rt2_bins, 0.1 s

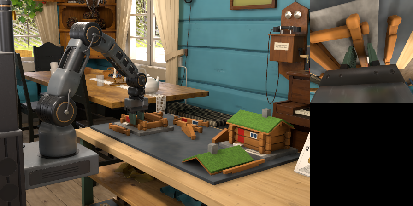R 470 84 59, 0 0 -100, -100 0 0, 31. Base. Camera -503 -1430 487, 57 80 -19, 82 -58 0

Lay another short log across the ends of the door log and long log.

0 128 128 134 128 128 128 170 128 128 128
